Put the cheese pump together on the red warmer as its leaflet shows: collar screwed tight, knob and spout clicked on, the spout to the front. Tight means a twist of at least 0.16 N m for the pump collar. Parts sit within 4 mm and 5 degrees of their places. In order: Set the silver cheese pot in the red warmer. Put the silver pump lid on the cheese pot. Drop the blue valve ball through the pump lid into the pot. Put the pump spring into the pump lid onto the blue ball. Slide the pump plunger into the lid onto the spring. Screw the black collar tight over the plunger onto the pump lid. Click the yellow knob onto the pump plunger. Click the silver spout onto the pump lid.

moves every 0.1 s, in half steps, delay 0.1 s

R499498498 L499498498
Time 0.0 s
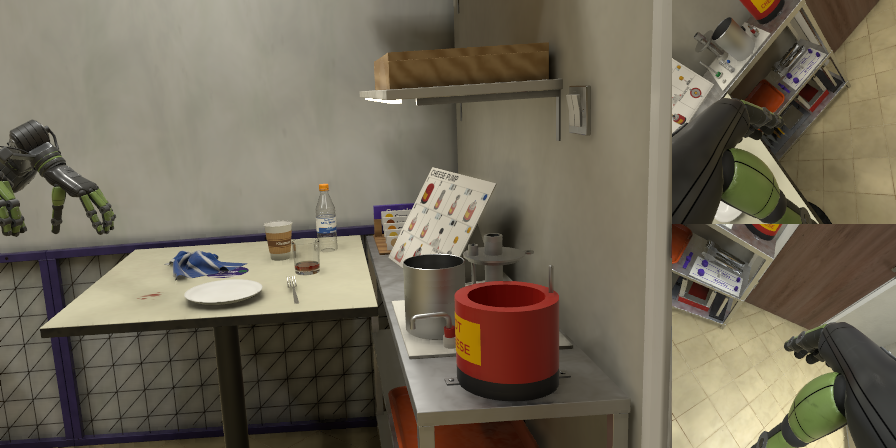C511 R354545525499600501596501471096t515488623i521606624m504606625r487607622l472604602e299516464 L359562602500600500405500530096t515512623i521394624m504394625r487393622l472396602e296535671

B502500500
B506498501
B511497502
B517495503
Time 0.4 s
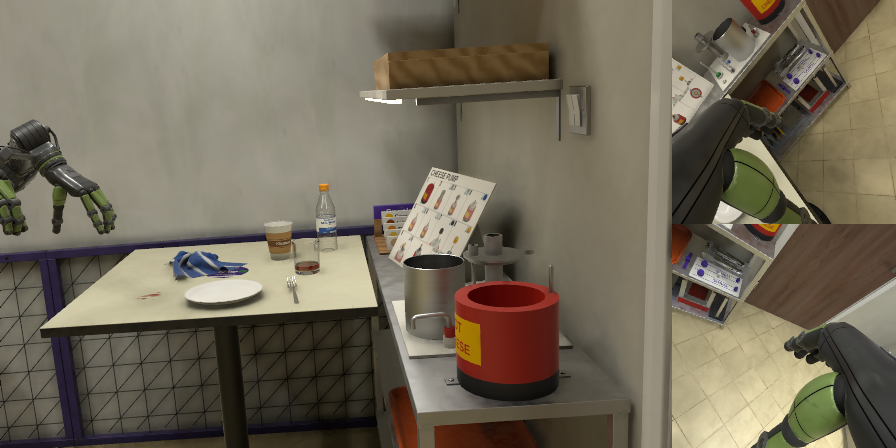C511 R355545525499600500596501471096t515488623i521606624m504606625r487607622l472604602e300516463 L360562602500600500404500530096t515512623i521394624m504394625r487393622l472396602e297535671

B523494504
B529492505
B534491506
B539489507
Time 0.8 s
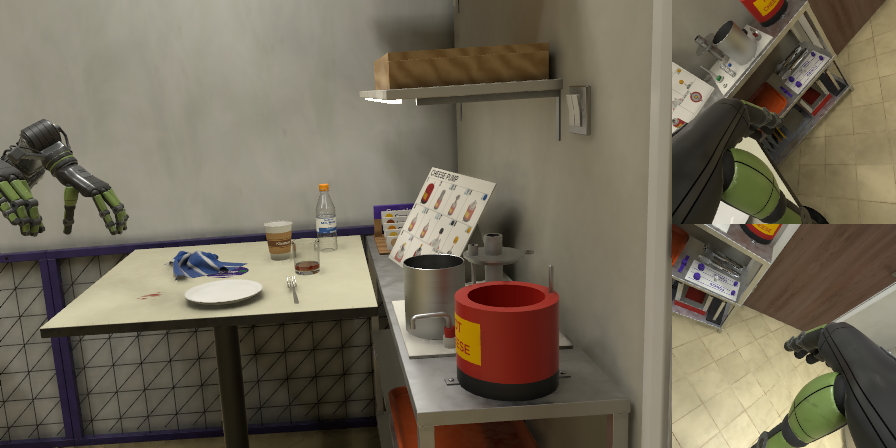C511 R365545520499600500596501472096t515488623i521606624m504606625r487607622l472604602e310516458 L369562597500600500404500528096t515512623i521394624m504394625r487393622l472396602e304534666

B544488508
B548487509
B552486509
B556485510
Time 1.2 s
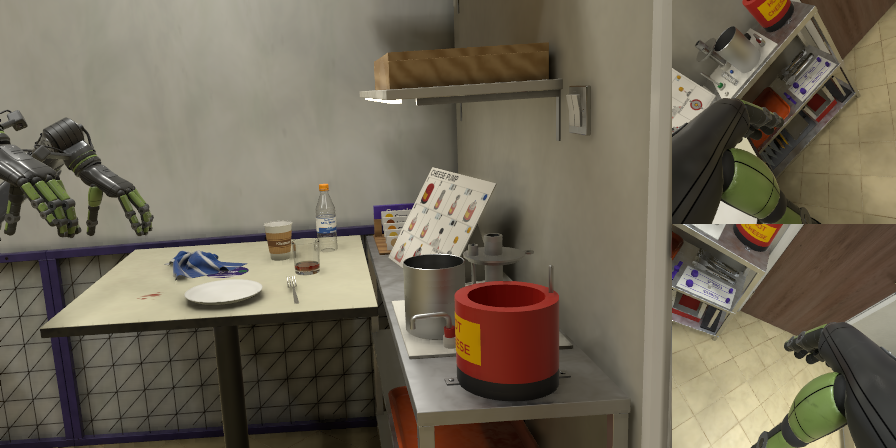C511 R383545511499600500597501475096t515488623i521606624m504606625r487607622l472604602e328516449 L385562589500600500403500526096t515512623i521394624m504394625r487393622l472396602e318534657

B559485511
B562484511
B565483511
B567482512
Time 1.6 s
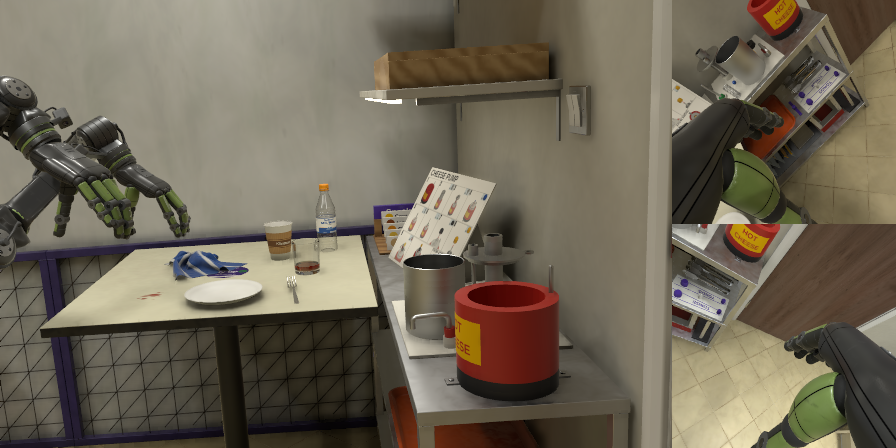C511 R411545500499600500598501478096t515488623i521606624m504606625r487607622l472604602e362516435 L411562578500600500402500522096t515512623i521394624m504394625r487393622l472396602e343535642

B568482512
B569482512
B570481513
B570481513
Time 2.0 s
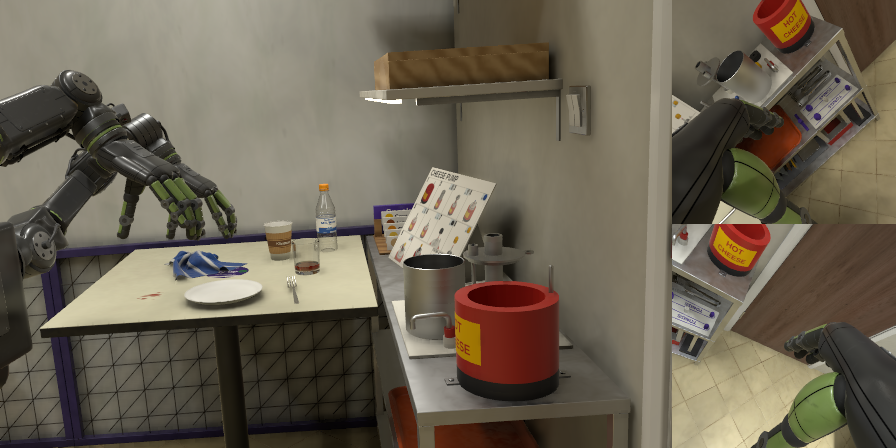C511 R437545491499600500598501482096t515488623i521606624m504606625r487607622l472604602e385516425 L433562568500600500402500519096t515512623i521394624m504394625r487393622l472396602e360535632

B570481513
B569482512
B568482512
B566483512
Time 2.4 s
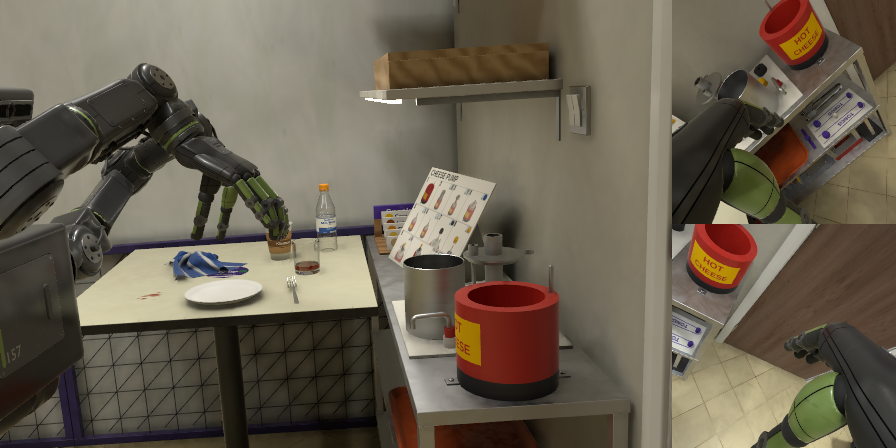C511 R466545481499600500599501485096t515488623i521606624m504606625r487607622l472604602e417516414 L460562558500600500401500515096t515512623i521394624m504394625r487393622l472396602e384535619

B564483511
B561484511
B558485510
B555486510
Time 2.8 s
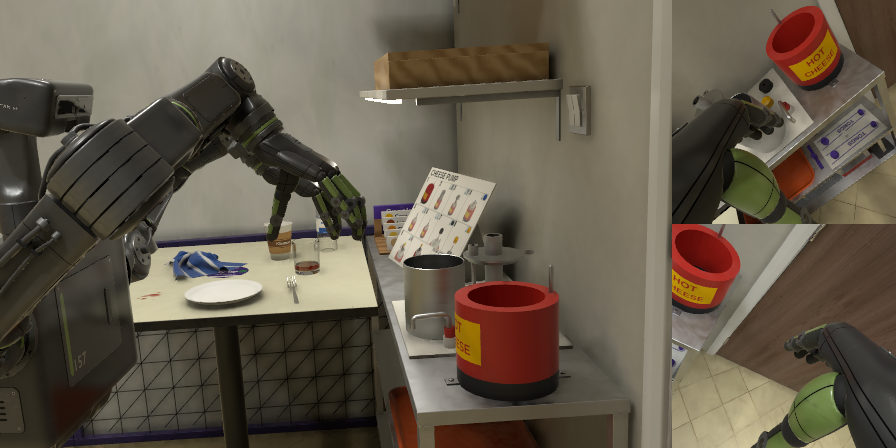C511 R496545473499600500599501489096t515488623i521606624m504606625r487607622l472604602e454516403 L487562550499600500401499511096t515512623i521394624m504394625r487393622l472396602e412535606

B551486509
B546487508
B541489507
B537490507
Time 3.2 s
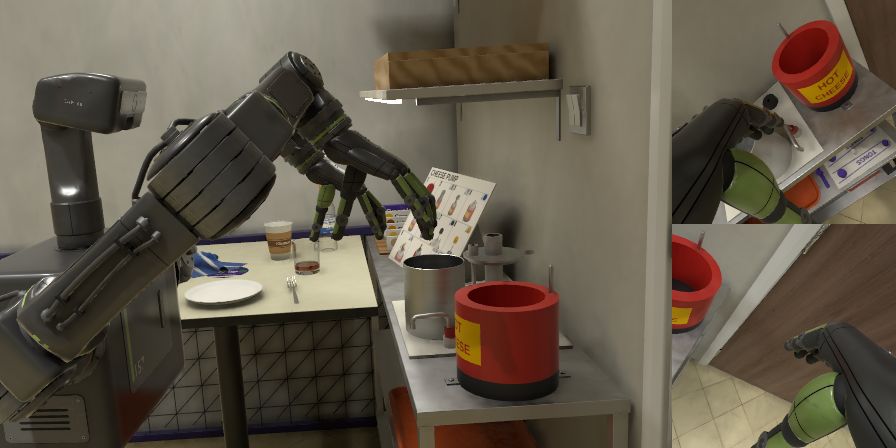C511 R515546468499600500600501492096t515488623i521606624m504606625r487607622l472604602e471516398 L504562545499600500400499509096t515512623i521394624m504394625r487393622l472396602e425535600

B532491506
B527493505
B521494504
B515496503
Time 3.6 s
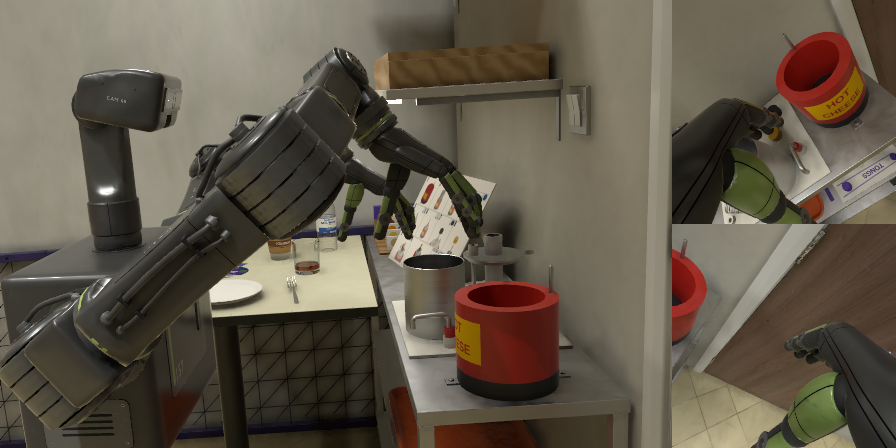C511 R528545465499600500600501493096t515488623i521606624m504606625r487607622l472604602e487516394 L515562542499600500400499507096t515512623i521394624m504394625r487393622l472396602e437535595

B509497501
B504499500
hold
hold
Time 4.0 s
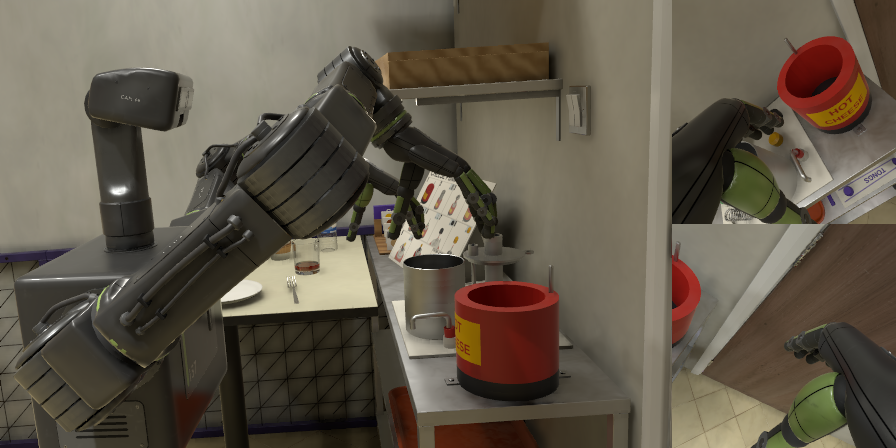C511 R531545465499600500600501494096t515488623i521606624m504606625r487607622l472604602e491516392 L518562541500600500400500507096t515512623i521394624m504394625r487393622l472396602e441535594

hold
hold
hold
R499492498e501492502 L499492498e500496500
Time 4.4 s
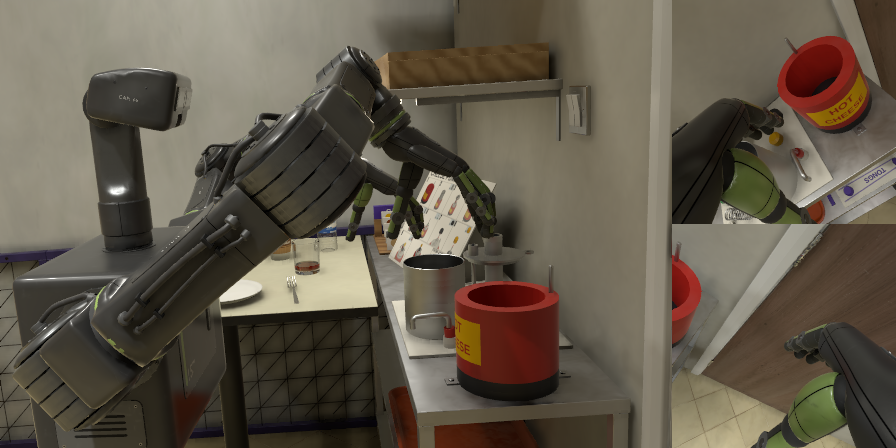C511 R531545465499600500600501494096t515488623i521606624m504606625r487607622l472604602e491516392 L518562541500600500400500507096t515512623i521394624m504394625r487393622l472396602e441535594

R499478498e501480502 L499478498e500482500
R499464498e501466502 L499464498e500468500
R499454498e499458503 L499454498e500458500
R499446498e497452504 L499444498e499452498
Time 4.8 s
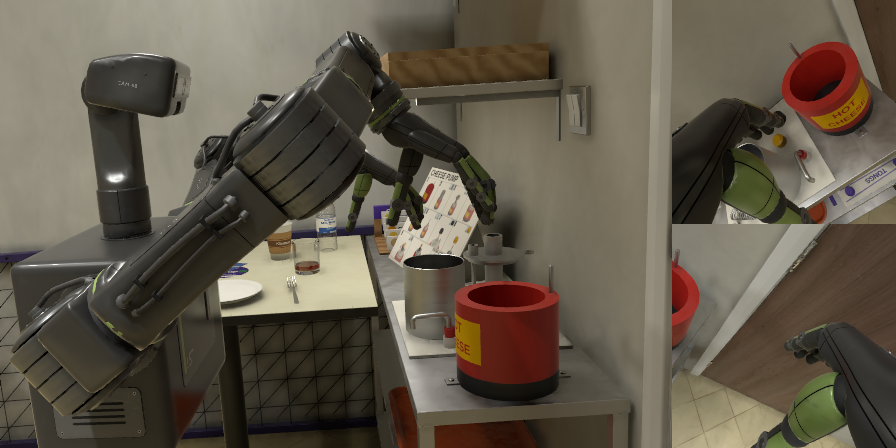C511 R531540465499600500600501494096t515488623i521606624m504606625r487607622l472604602e491512393 L518557541500600500400500507096t515512623i521394624m504394625r487393622l472396602e441530594

R499448498e497454504 L499446498e499454498
R498456496e499458503 L498456496e500458500
R498460496e501460502 L498460496e501462502
R499458498e501460502 L501458497e501462502
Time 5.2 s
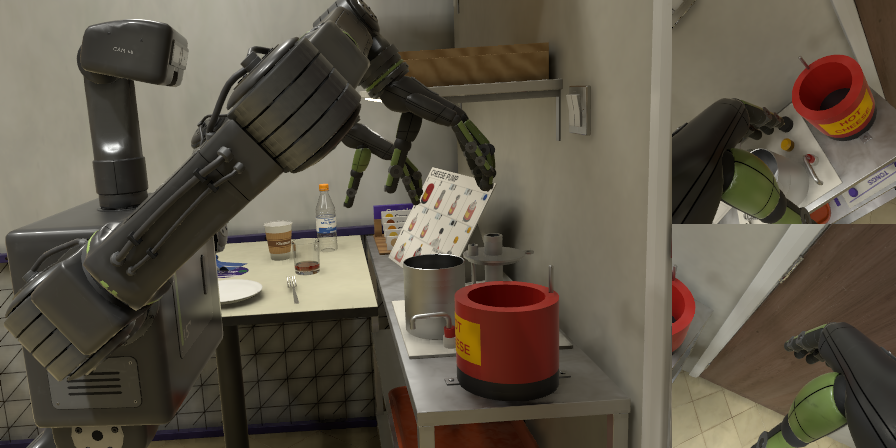C511 R531529465499600500600501494096t515488623i521606624m504606625r487607622l472604602e491502393 L518546541500600500400500507096t515512623i521394624m504394625r487393622l472396602e440520593

R499460498e501460502 L501460497e501462502
R499460498e501460502 L499458498e500462500
R499460498e500460500 L497458499e498464501
R498462496e500460500 L499460498e501464502
